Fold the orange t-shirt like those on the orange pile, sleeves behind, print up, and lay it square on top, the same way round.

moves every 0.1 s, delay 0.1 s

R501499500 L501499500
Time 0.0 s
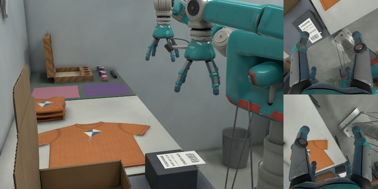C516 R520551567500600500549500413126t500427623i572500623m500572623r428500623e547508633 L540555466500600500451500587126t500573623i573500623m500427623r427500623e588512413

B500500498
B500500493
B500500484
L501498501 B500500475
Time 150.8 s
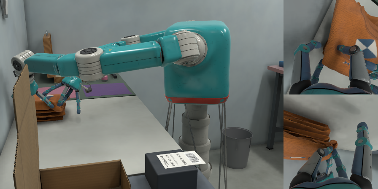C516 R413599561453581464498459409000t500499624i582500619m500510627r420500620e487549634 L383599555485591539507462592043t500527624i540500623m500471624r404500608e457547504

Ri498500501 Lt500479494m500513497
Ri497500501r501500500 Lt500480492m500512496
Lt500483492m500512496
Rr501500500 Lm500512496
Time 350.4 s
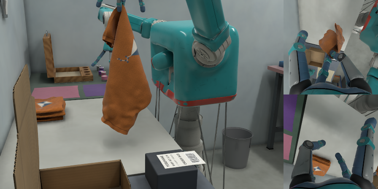C516 R464569604500600500492500400040t500473623i594500611m500527623r408500612e455513675 L482502508491600498532505595000t500506625i576500621m500496627r425500622e531476458

hold
hold
hold
hold
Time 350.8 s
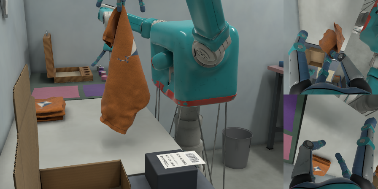C516 R464569604500600500492500400040t500473623i594500611m500527623r408500612e455513675 L482502508491600498532505595000t500506625i576500621m500496627r425500622e531476458

hold
hold
hold
hold
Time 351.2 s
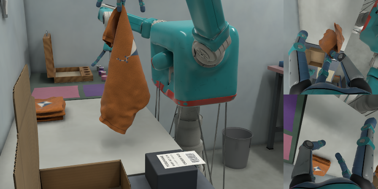C516 R464569604500600500492500400040t500473623i594500611m500527623r408500612e455513675 L482502508491600498532505595000t500506625i576500621m500496627r425500622e531476458

hold
hold
hold
hold
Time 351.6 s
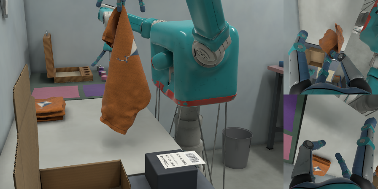C516 R464569604500600500492500400040t500473623i594500611m500527623r408500612e455513675 L482502508491600498532505595000t500506625i576500621m500496627r425500622e531476458

R501498497499502498500t500497500m500503500
R501498494498505496500t500490500m500510500
R502497492497506495500
R502497492497506495500
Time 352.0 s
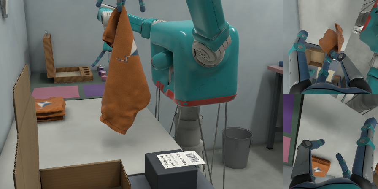C516 R464569602504600498487498401050t500468623i594500611m500531623r408500612e454513675 L482502508491600498532505595000t500506625i576500621m500496627r425500622e531476458

R502497491497507495500
R502497490497507494500
R502496490496508493500
R502496489496509493500
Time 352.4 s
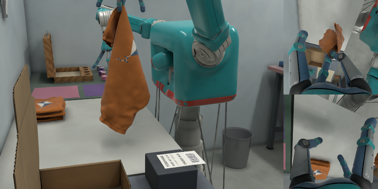C516 R465568598512599492477495403059t500464623i594500611m500536623r408500612e453515674 L482502508491600498532505595000t500506625i576500621m500496627r425500622e531476458

R502496489496509493500
R502497488496509492500
R502497487496510492500
R503496487496510492500
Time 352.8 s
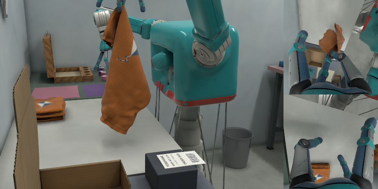C516 R466567592521596484462493408060t500464623i594500611m500536623r408500612e453517673 L482502508491600498532505595000t500506625i576500621m500496627r425500622e531476458

R503495486495510491500
R503496486495511491500
R503496486495511491500
R503496485495511491500
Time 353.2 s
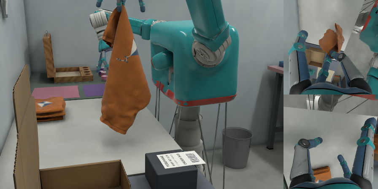C516 R467566586530591473447493416060t500464623i594500611m500536623r408500612e452519672 L482502508491600498532505595000t500506625i576500621m500496627r425500622e531476458

R503495485495512490500
R503495485494512490500
R503496485494512490500e500504501
R504496484495512490500
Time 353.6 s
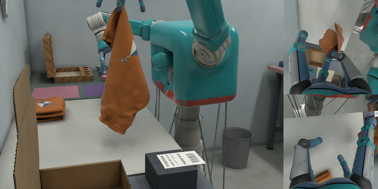C516 R468564579537583459432495427060t500464623i594500611m500536623r408500612e451522672 L482502508491600498532505595000t500506625i576500621m500496627r425500622e531476458

R503496484495512490500
R503496485494512490500
R503495485494512490500
R504495484494512490500
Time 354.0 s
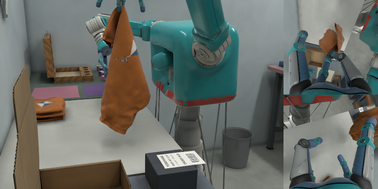C516 R469563571541573446419501441060t500464623i594500611m500536623r408500612e451525672 L482502508491600498532505595000t500506625i576500621m500496627r425500622e531476458

R504496484495512490500
R504496485495512490500
R504496486495512490500
R504496486495512490500
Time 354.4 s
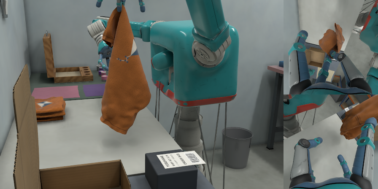C516 R470561564540562433411510456060t500464623i594500611m500536623r408500612e450528672 L482502508491600498532505595000t500506625i576500621m500496627r425500622e531476458

R504496485495511491500
R504496486495511491500
R503496487495511491500
R503496487495510492500
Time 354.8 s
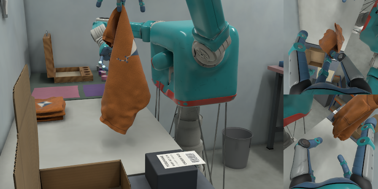C516 R471560557535551422406521471060t500464623i594500611m500536623r408500612e450529671 L482502508491600498532505595000t500506625i576500621m500496627r425500622e531476458

R503497487495510492500
R503497487496510492500 L501499500
R504496488496509492500e499478489
R504497489496508493500e500468486 L501499500500500501500
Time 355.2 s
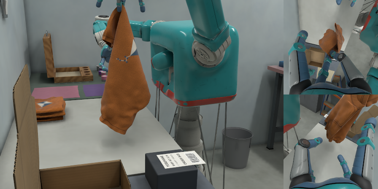C516 R472558551529542414406531484060t500464623i594500611m500536623r408500612e449527669 L482502508491600498532505595000t500506625i576500621m500496627r425500622e531476458

R504497490497508493500
R505497491497507493500
R503497491497507494500
R500498492498507495500
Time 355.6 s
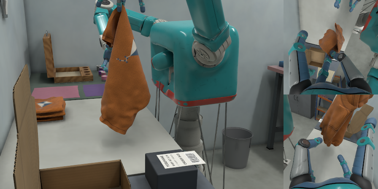C516 R474557546523534409409540492060t500464623i594500611m500536623r408500612e450508660 L482502508490599498532505595000t500506625i576500621m500496627r425500622e531476458

R500498493498507495500
R501498494498506496500
hold
R501499499500501500500
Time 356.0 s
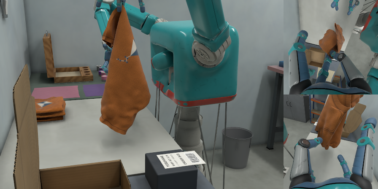C516 R474557543516530406411545499060t500464623i594500611m500536623r408500612e452499651 L482502508490599498532505595000t500506625i576500621m500496627r425500622e531476458

hold
hold
hold
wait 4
R502499497
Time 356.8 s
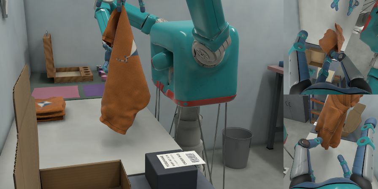C516 R473557543516530406411545499060t500464623i594500611m500536623r408500612e452498650 L482502508490599498532505595000t500506625i576500621m500496627r425500622e531476458

R502500493
R503501490
R504501489e501496483
R504501488e501496482
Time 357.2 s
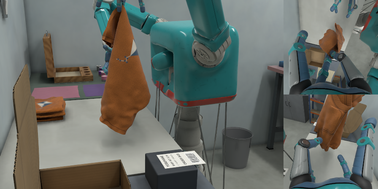C516 R474557540516530406411545499060t500464623i594500611m500536623r408500612e452498647 L482502508490599498532505595000t500506625i576500621m500496627r425500622e531476458

R504501487e500498482
R505501486e500499482
R505502485e501499480
R505502485
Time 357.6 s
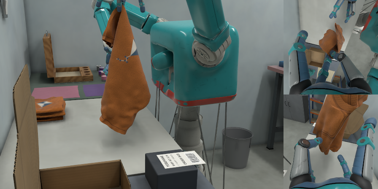C516 R476558534516530406411545499060t500464623i594500611m500536623r408500612e452497639 L482502508490599498532505595000t500506625i576500621m500496627r425500622e531476458

R505502485
R504501486
R504501487
R504501488
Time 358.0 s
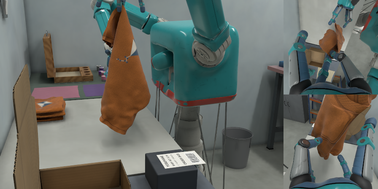C516 R477560527516530406411545499060t500464623i594500611m500536623r408500612e453497631 L482502508490599498532505595000t500506625i576500621m500496627r425500622e531476458

R504501489
R504501490
R503500492
R501499496
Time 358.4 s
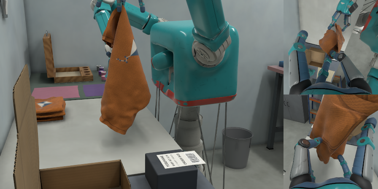C516 R479561522516530406411545499060t500464623i594500611m500536623r408500612e454497625 L482502508490599498532505595000t500506625i576500621m500496627r425500622e531476458

R501499499
hold
hold
hold
hold
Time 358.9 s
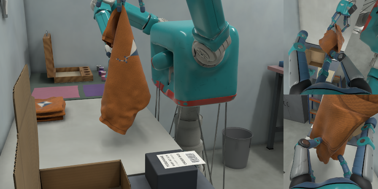C516 R479561521516530406411545499060t500464623i594500611m500536623r408500612e454498624 L482502508490599498532505595000t500506625i576500621m500496627r425500622e531476458

R501499501
R501500501
hold
hold
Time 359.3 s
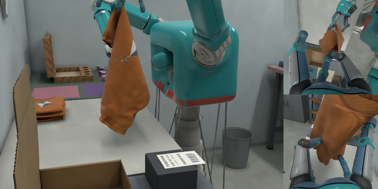C516 R479561522516530406411545499060t500464623i594500611m500536623r408500612e454498624 L482502508490599498532505595000t500506625i576500621m500496627r425500622e531476458

hold
Rt500505500i502500498m500495500
hold
Rt500505500m500495500
Rt500505500m500495500
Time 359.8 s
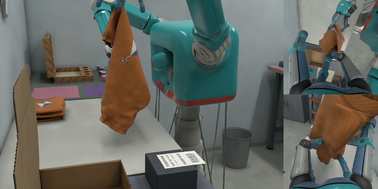C516 R479561522516530406411545499052t500468623i593500611m500533623r408500612e454498624 L482502508490599498532505595000t500506625i576500621m500496627r425500622e531476458

Rt500505500i503500497m500495500
Rt500505500m500495500
Rt500505500m500494500
Rt500505500m500494500
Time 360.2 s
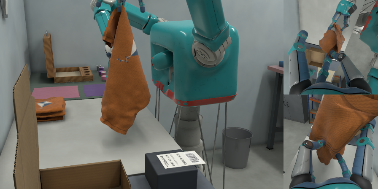C516 R479561522516530406411545499041t500473623i593500611m500528623r408500612e454498624 L482502508490599498532505595000t500506625i576500621m500496627r425500622e531476458

Rt500505500m500494500
Rt500505500m500494500
Rt500505500m500494500
Rt500505500m500494500
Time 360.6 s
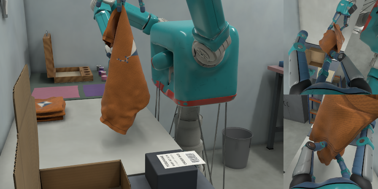C516 R479561522516530406411545499028t500479623i593500612m500521624r408500612e454498624 L482502508490599498532505595000t500506625i576500621m500496627r425500622e531476458

Rt500505500m500494500
Rt500505500m500494500
Rt500505500m500494500
Rt500505500m500494500
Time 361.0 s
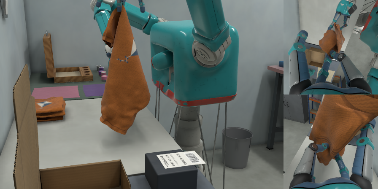C516 R479561522516530406411545499016t500485623i593500612m500515624r408500612e454498624 L482502508490599498532505595000t500506625i576500621m500496627r425500622e531476458

Rt500505500m500494500
Rt500505500m500493499
Rt500505500m500493499
Rt500505500m500493501
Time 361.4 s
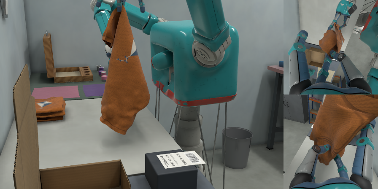C516 R479561522516530406411545499003t500491623i593500612m500508624r408500612e454498624 L482502508490599498532505595000t500506625i576500621m500496627r425500622e531476458

Rt500506500m500493502
Rt500507499m500492500
Rt500508499
Rt500510494i503500497m500483492
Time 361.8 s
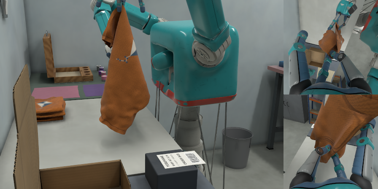C516 R479561522516530406411545499000t500494625i593500612m500507628r408500612e454498624 L482502508490599498532505595000t500506625i576500621m500496627r425500622e531476458

Rt500521486i501500499m500465478r499500499
Rt500529476i498500501m500452460r501500501
Rt500532473i496500503m500451455r504500503
Ri496500503r504500503
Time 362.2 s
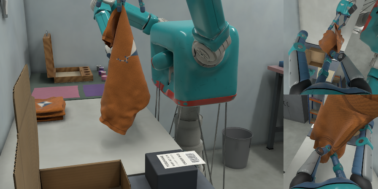C516 R479561522516530406411545499000t500494626i590500614m500504627r409500613e454498624 L482502508490599498532505595000t500506625i576500621m500496627r425500622e531476458

Ri497500502r504500503
Rr505500503
hold
Ri501500499
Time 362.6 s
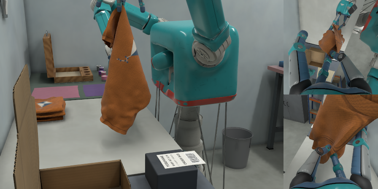C516 R479561522516530406411545499000t500493626i583500619m500504627r415500617e454498624 L482502508490599498532505595000t500506625i576500621m500496627r425500622e531476458

Rr504500502
Rr505500503
hold
Rr504500502
Rr502500501
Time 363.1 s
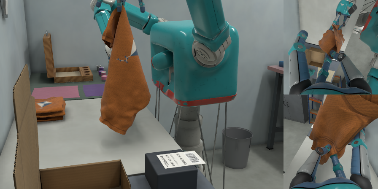C516 R479561522516530406411545499000t500493626i581500620m500504627r422500621e454498624 L482502508490599498532505595000t500506625i576500621m500496627r425500622e531476458

hold
Rr501500500
hold
Rr501500500
Rr502500501
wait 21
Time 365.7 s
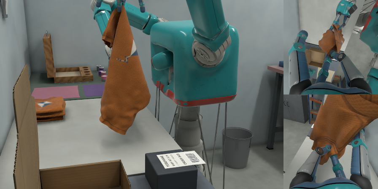C516 R479561522516530406411545499000t500494625i581500620m500502626r425500622e454498624 L482502508490599498532505595000t500506625i576500621m500496627r425500622e531476458

hold
Rm500455457
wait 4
R502496497501501498500 L496498497500499500500
R504493494501501497500 L491497493500498500500
R506491492501501496500 L488497490500497500500
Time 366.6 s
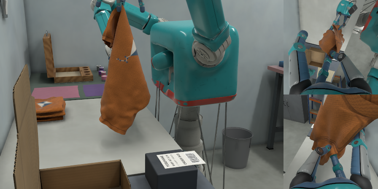C516 R479560521516530406411546500000t500494625i581500620m500502626r425500622e454497624 L481502508490599498531505595000t500506625i576500621m500496627r425500622e531476458

R506490491502501495500 L487497489500496501500
R506490490503502495500 L486498489500496501500
R506489489502502495500 L485498488500496501500
R507488488502502494500 L483498486500495501500
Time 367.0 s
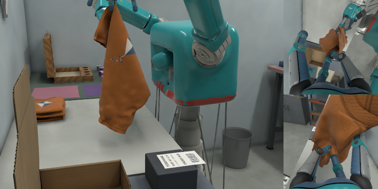C516 R481557517516531406415552503000t500494625i581500620m500502626r425500622e456495621 L475502503489599498526505596000t500506625i576500621m500496627r425500622e529477458

R507486488503502494500 L482497486500495501500
R507485487503502494500 L482498485500495501500
R507484486503502493500 L482498484500495501500
R507484485503502492500e511489490 L481498484501494501500
